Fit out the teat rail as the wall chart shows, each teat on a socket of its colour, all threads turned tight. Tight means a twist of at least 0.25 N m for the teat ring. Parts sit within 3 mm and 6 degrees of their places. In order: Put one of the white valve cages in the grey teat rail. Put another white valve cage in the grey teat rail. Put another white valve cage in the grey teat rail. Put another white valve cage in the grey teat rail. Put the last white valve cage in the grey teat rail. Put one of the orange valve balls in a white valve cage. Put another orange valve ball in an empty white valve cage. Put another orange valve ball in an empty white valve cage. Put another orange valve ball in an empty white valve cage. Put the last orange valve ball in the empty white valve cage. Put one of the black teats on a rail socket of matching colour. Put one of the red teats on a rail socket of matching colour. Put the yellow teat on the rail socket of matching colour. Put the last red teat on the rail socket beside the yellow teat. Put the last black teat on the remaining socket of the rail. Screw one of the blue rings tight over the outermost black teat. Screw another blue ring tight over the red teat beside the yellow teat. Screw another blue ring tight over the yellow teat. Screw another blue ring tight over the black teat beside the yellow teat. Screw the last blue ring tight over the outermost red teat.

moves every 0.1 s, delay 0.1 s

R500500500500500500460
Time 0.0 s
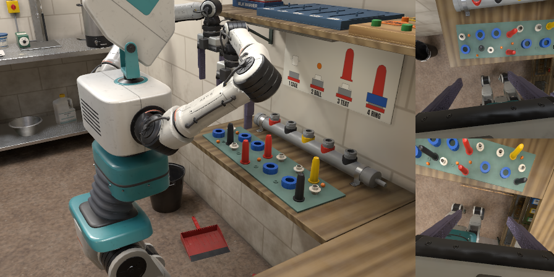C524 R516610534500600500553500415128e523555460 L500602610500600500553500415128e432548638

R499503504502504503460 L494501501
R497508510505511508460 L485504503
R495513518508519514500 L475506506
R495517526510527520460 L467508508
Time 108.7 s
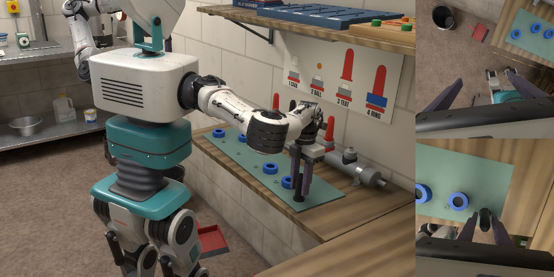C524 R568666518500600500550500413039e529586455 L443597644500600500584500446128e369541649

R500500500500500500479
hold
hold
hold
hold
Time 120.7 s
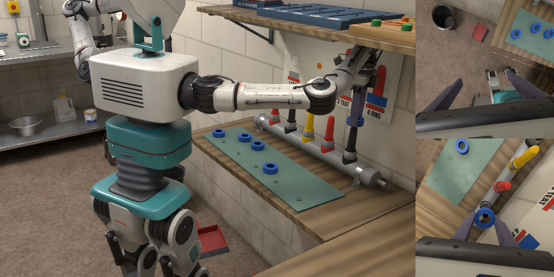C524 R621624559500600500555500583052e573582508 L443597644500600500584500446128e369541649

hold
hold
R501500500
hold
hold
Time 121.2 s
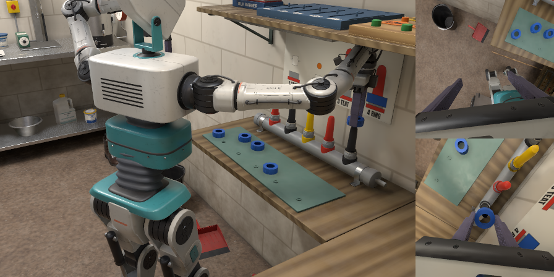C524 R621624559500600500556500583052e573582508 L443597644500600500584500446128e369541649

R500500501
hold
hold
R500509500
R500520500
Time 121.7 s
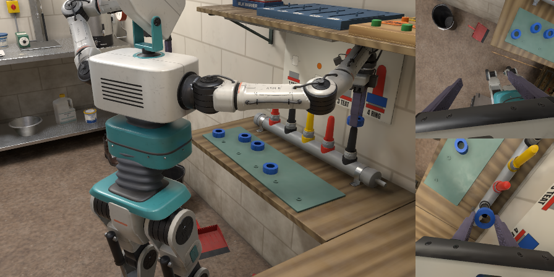C524 R622624560500600500556500583052e573582508 L443597644500600500584500446128e369541649

R500530500
R500535500
R500536500
R500533500
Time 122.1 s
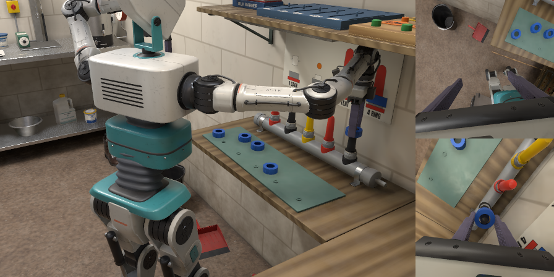C524 R621636560500600500556500583052e572585506 L443597644500600500584500446128e369541649

R500525500
R500517500
R500513500
R500512500
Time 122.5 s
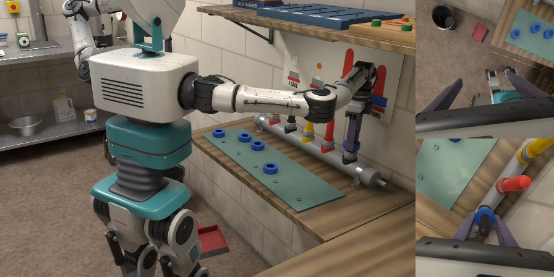C524 R622648560500600500556500583052e572588504 L443597644500600500584500446128e369541649

R500507500
hold
hold
R500500500500525500500
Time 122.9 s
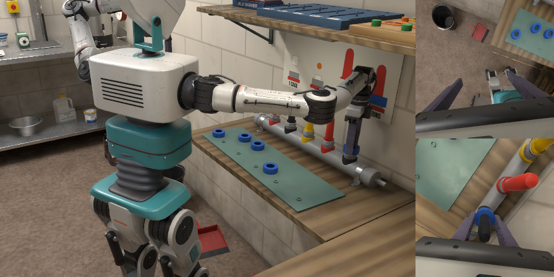C524 R622651560500600500556500583052e572588504 L443597644500600500584500446128e369541649

R500500500500550500500
R500500500500558500500
R500500500500559500500e501497499
R500500500500559500500
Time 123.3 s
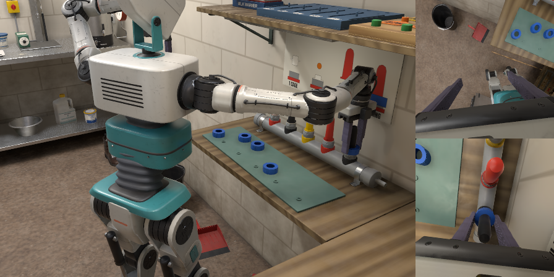C524 R622651560500600500588500548052e572589504 L443597644500600500584500446128e369541649

R500500500500559500500
R500500500500559500500
R500500500500559500500
R500500500500559500500
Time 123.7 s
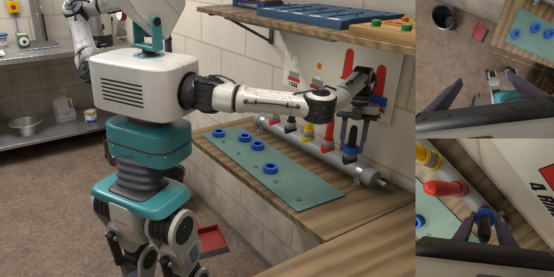C524 R622651560500600500588500452052e572588503 L443597644500600500584500446128e369541649

R500500500500559500500
R500500500500560500500
R500500500500560500500e501498500
R500500500500559500500
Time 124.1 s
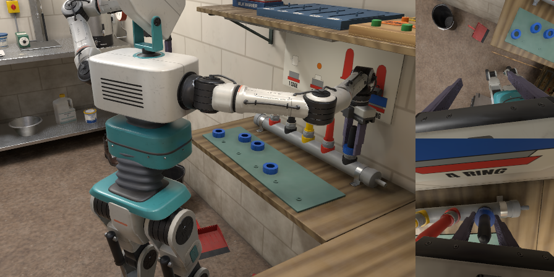C524 R622651560500600500528500404052e572589503 L443597644500600500584500446128e369541649

R500500500500559500500
R500500500500559500500
R500500500500559500500
R500500500500560500500
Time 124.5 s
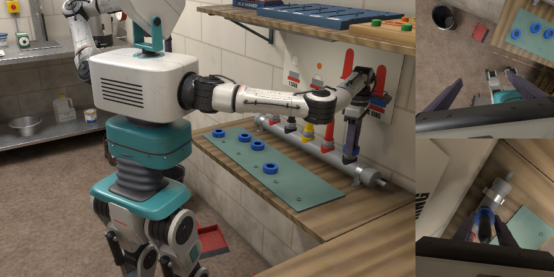C524 R622651560500600500434500425052e572589504 L443597644500600500584500446128e369541649

R500500500500556500512e500498499
R500500500500536500500
R500500500500511500500
R500500500500479500500
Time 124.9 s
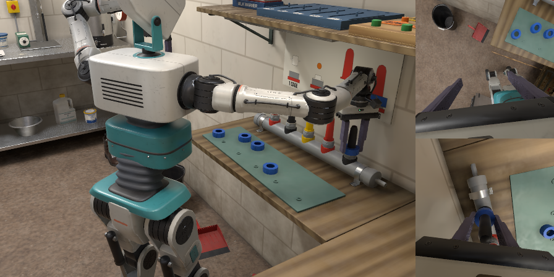C524 R622651560500600500400500491052e572588504 L443596644500600500584500446128e369541649

R500500500500454500500
R500500500500443500500
R500500500500441500500
R500500500500441500500
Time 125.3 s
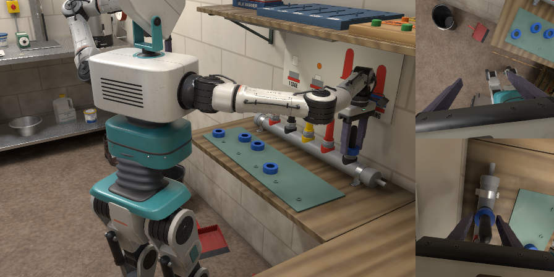C524 R622651560500600500420500440064e572589504 L443597644500600500584500446128e369541649

R500500500500441500500e501498500
R500500500500440500500
R500500500500440500500
R500501499499441500500
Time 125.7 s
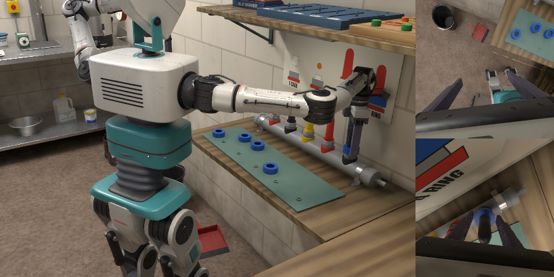C524 R622651560500600500497500400064e572588503 L443597644500600500584500446128e369541649

R500500500500441500500
R500500500500441500500
R500500500500441500500e500498499
R500500500500441500500
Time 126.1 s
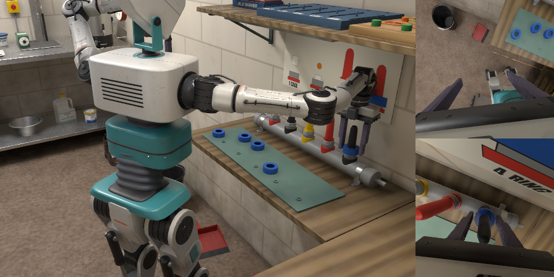C524 R622651560500600500576500436064e572589503 L443597644500600500584500446128e369541649

R500499500500441500500
R500500500500441499500
R500500500500441499500
R500500500500441500500
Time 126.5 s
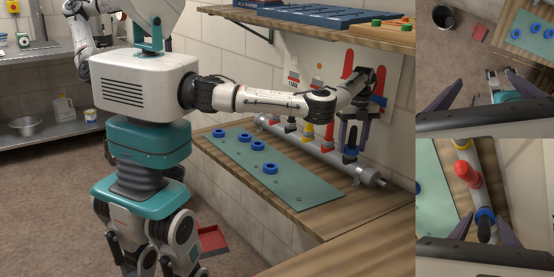C524 R622651560500600500598500519064e572589503 L443597644500600500584500446128e369541649

R500500500500444500482e501497500
R500501500500464500500
R500500500500489500500
R500500500500521500500
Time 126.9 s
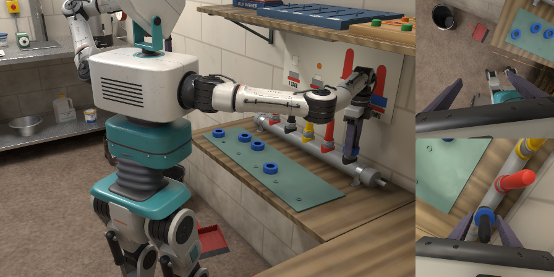C524 R622651560500600500558500581064e572588503 L443596644500600500584500446128e369541649

R500500500500547500500
R500500500500557500500
R500500500500559500500
R500500500500559500500
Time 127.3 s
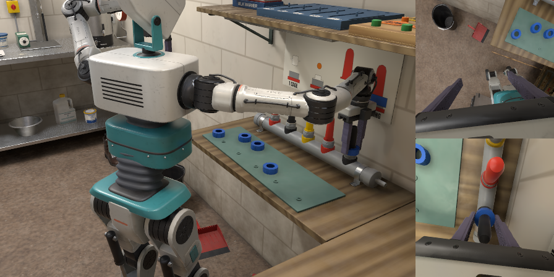C524 R622651560500600500588500548053e572588503 L443597644500600500584500446128e369541649

R500500500500559500504
R500500500500560500500
R500500500500560500500e501498500
R500500500500559500500
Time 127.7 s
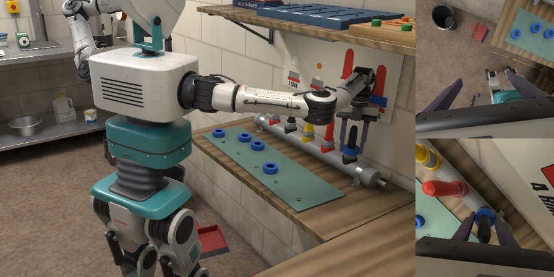C524 R622651560500600500587500452053e572589503 L443597644500600500584500446128e369541649

R500500500500559500500
R500500500500559501500
R500500500500559500500
R500500500500560500500
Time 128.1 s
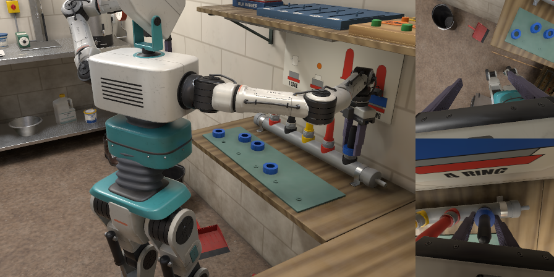C524 R622652560500600500517500401053e572589504 L443597644500600500584500446128e369541649

R500500500500560500500e500498499
R500500500500559500500
R500500500500559500500
R500500500500559500500
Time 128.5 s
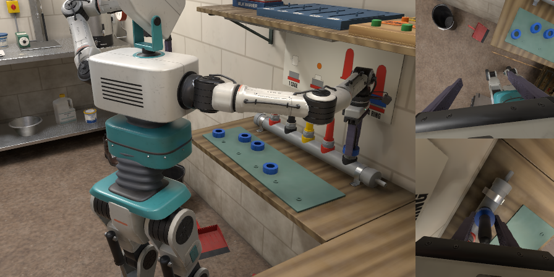C524 R622652560500600500433500426053e572588504 L443597644500600500584500446128e369541649

R500500500500555500511
R500500500500536500500
R500500500500511500500
R500500500500480500500
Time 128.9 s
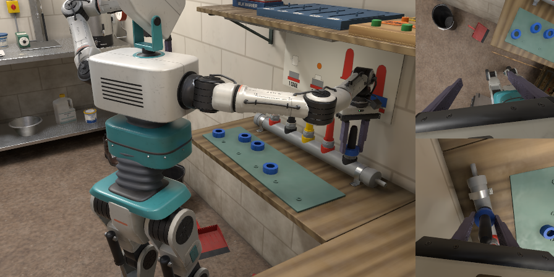C524 R622652560500600500400500491053e572589504 L443597644500600500584500446128e369541649

R500500500500454500500e500497498
R500500500500442500500
R500499500500441500500
R500500500500441500500
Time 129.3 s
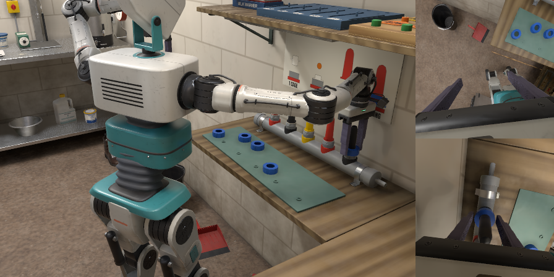C524 R622652560500600500420500440064e572588504 L443597644500600500584500446128e369541649

R500500500500441500500
R500500500500441500500
R500500500500440500500
R500500500500440500500e501498500
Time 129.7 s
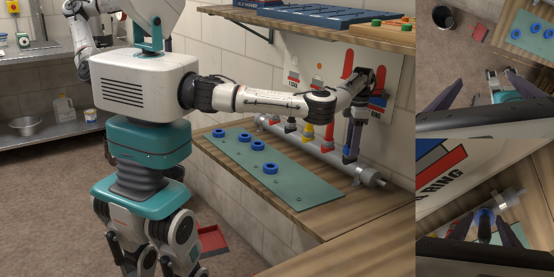C524 R622652560500600500497500400064e572589503 L443597644500600500584500446128e369541649

R500500500499441500500
R500500500499441500500
R500501500500441500500
R500500500500441500500
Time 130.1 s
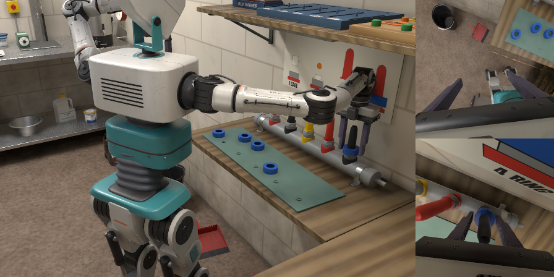C524 R622652560500600500577500436064e572589504 L443597644500600500584500446128e369541649

R500500500500441500500
R500500500500441500500e500497498
R500500500500441500500
R500499500500441500500
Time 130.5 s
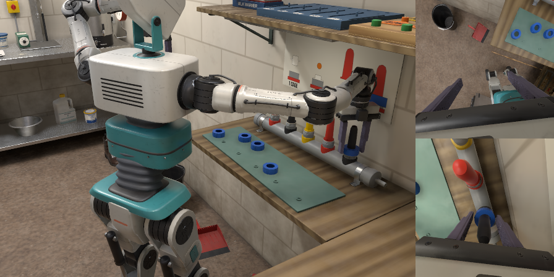C524 R622652560500600500598500519064e572588504 L443597644500600500584500446128e369541649

R500500500500444500483
R500500500500464500500
R500500500500485500500
hold
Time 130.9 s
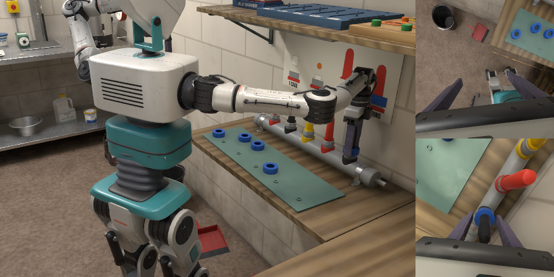C524 R622652560500600500558500581061e572588504 L443597644500600500584500446128e369541649

hold
hold
R500500500500500500494
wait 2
R500501500500525499500
R500501500500550499500
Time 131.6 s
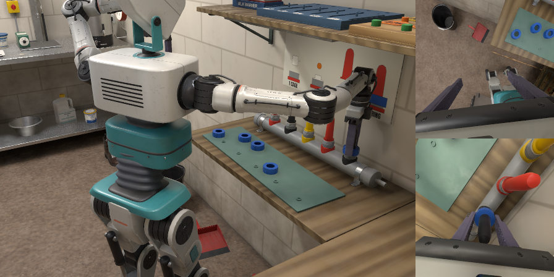C524 R622652560500600500555500583052e572588504 L443597644500600500584500446128e369541649

R500501500501559500500
R500501500501559500500
R500501500500559500500e500497498
R500501500500559500500
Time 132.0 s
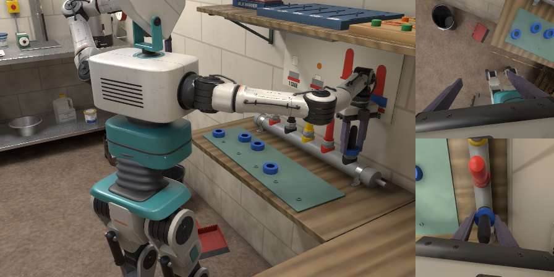C524 R622652560500600500599500517052e572589504 L443597644500600500584500446128e369541649

R500501500500559500500
R500501500500559500500
R500501500500560500500
R500501499500560500500
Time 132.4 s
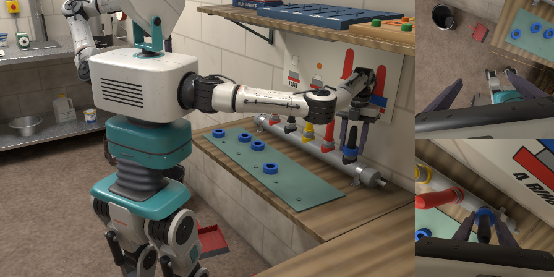C524 R622652560500600500575500434052e572588504 L443597644500600500584500446128e369541649

R500501500500559500500
R500501500500559500500
R500501500500559500500e500497498
R500501500500559500500
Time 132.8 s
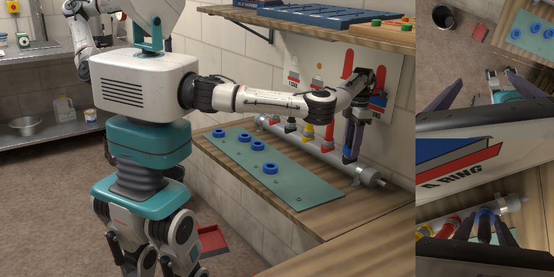C524 R622652560500600500494500400052e572589504 L443597644500600500584500446128e369541649

R500501500500560500500
R500501500500560500500
R500501500500559500500
R500501500500555500511
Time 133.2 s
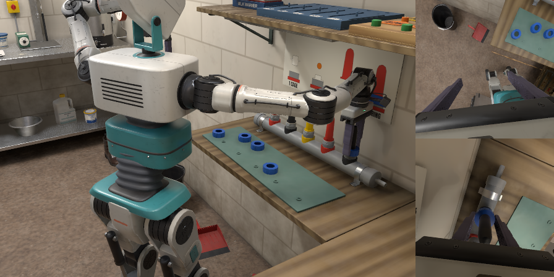C524 R622652560500600500418500442052e572589504 L443597644500600500584500446128e369541649

R500500500500536500500
R500500500500511500500
R500500500500479500500
R500500500500454500500
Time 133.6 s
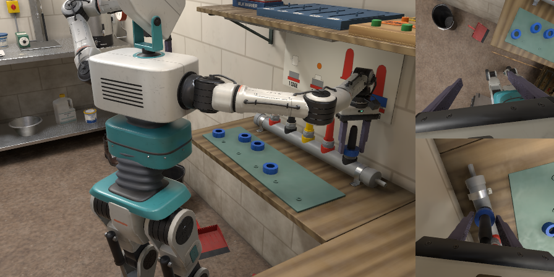C524 R622652560500600500400500492063e572589504 L443597644500600500584500446128e369541649

R500500500500443500500
R500500500500441500500e501496499
R500500500500441500500
R500499500500441500500
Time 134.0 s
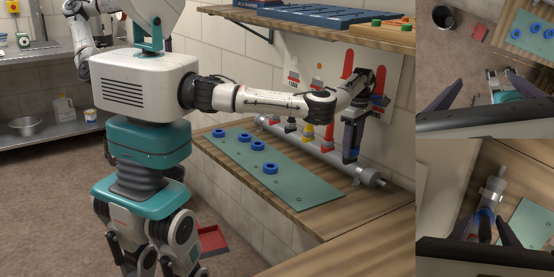C524 R622652560500600500435500424063e572589503 L443597644500600500584500446128e369541649

R500500499500440500500
R500501500500440500500
R500500500500441500500
R500500500500441500500
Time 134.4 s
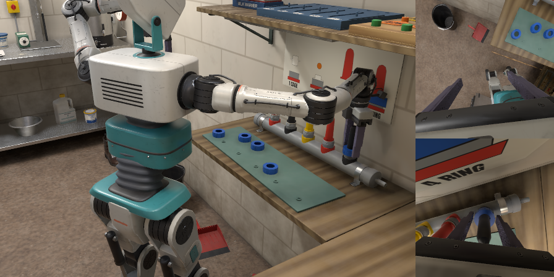C524 R621652560500600500520500402063e572589503 L443597644500600500584500446128e369541649

R500500500500441500500
R500500500500441499500
R500500500500441499500e501497499
R500500500499441500500
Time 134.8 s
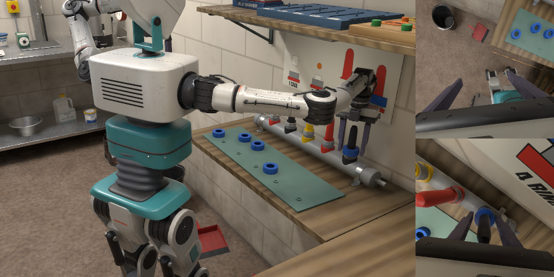C524 R621652560500600501589500454063e572589503 L443597644500600500584500446128e369541649

R500499500500441500500
R500501500500441500500
R500500500500441499500
R500500500500444499483
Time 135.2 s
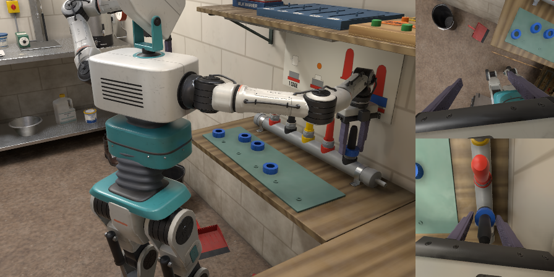C524 R621652560500600500591500541063e572589503 L443597644500600500584500446128e369541649

R500500500500464500500
R500500500500489500500
R500500500500521500500
R500500499500547500500e501497499
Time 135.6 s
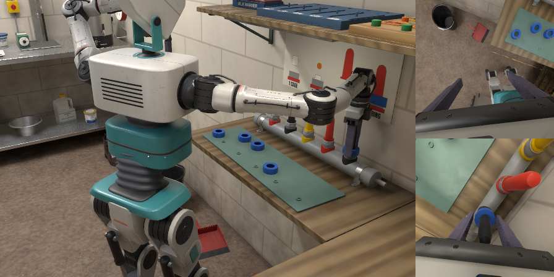C524 R621652560500600500557500582062e572589503 L443597644500600500584500446128e369541649

R500500499500558500500
R500500499500559500500
R500500499500559500500
R500500499500559500500
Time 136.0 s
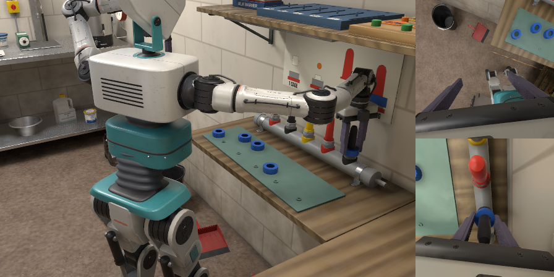C524 R622652560500600500599500517052e572588503 L443597644500600500584500446128e369541649

R500500499500560500500
R499500499500560500500
R499500499500559500500
R499500499500559501500e501497500
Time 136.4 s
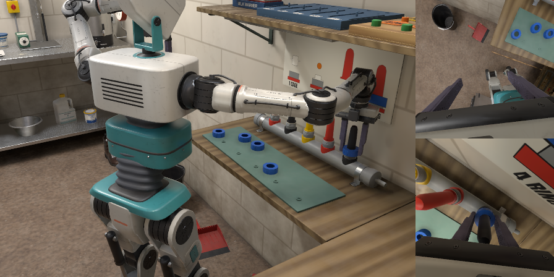C524 R622652560501600500574500433052e572589503 L443597644500600500584500446128e369541649

R499500500500559501500
R499500500501559500500
R499500500501559500500
R499500500501560500500
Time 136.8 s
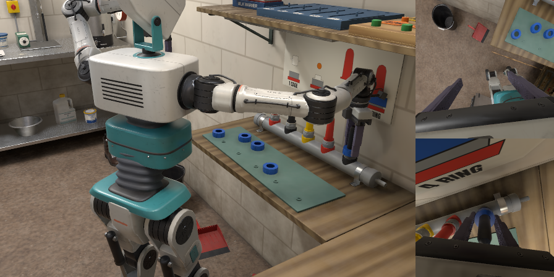C524 R622652560500600500506500400052e572588503 L443597644500600500584500446128e369541649

R499500500501560500500
R499500500501559500500
R499500500501559500500
R499500500501555500512e501498499
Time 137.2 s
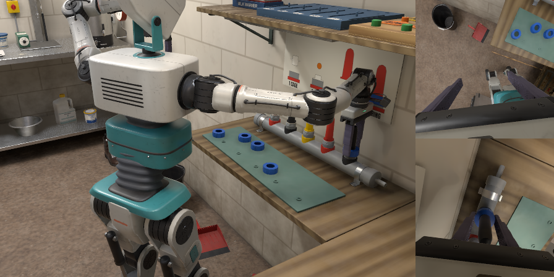C524 R622653560500600500418500442052e572589504 L443597644500600500584500446128e369541649

R499500500500536500500
R500500500500515500500
R500500500500504500500
hold
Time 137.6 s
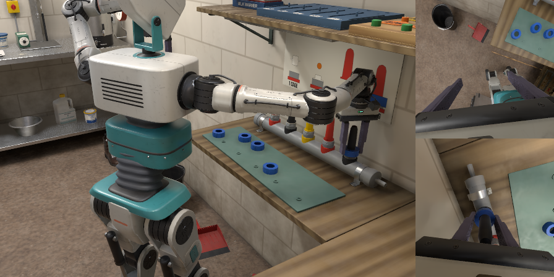C524 R622653560500600500400500494052e572589504 L443597644500600500584500446128e369541649

hold
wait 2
R500500500500477500500
R500500500500455500500
R499500500500447500500
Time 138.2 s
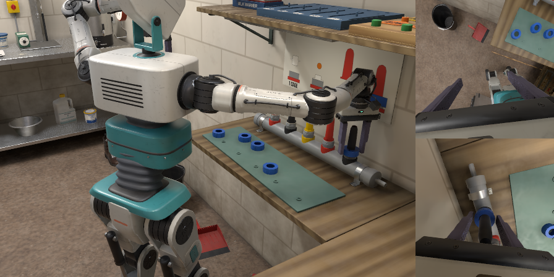C524 R622653560500600500402500481064e572589504 L443597644500600500584500446128e369541649

R500500500500446500500
R500500500500446500500
R500500500500447500500e500497498
R500500500500447500500
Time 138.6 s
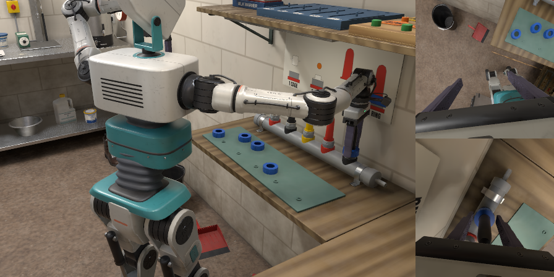C524 R621653560500600500446500416064e572589503 L443597644500600500584500446128e369541649

R500499500500446500500
R500500500500446500500
R500500500500447500500
R500500500500447500500
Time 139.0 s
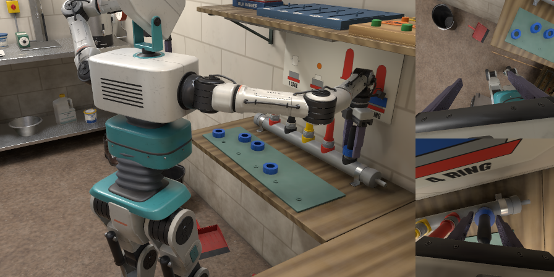C524 R621653560500600500524500403064e572589503 L443597644500600500584500446128e369541649

R500500500500446500500
R500500500500446499500
R500500500500446499500e501497499
R500500500499446500500
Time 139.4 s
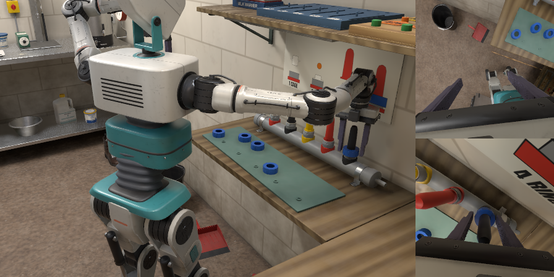C524 R621653560500600501587500451064e572589503 L443597644500600500584500446128e369541649

R500500500500447500500
R500501500500447500500
R500500499500450499479
R500500500500469499500
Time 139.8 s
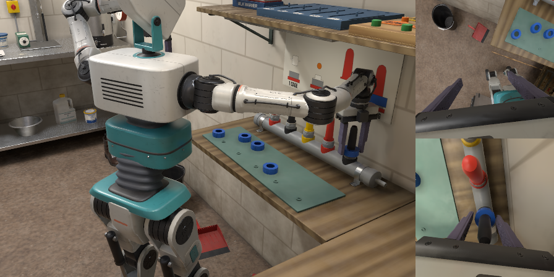C524 R621653560500600500596500529064e572589503 L443597644500600500584500446128e369541649

R501500500500489500500
hold
hold
hold
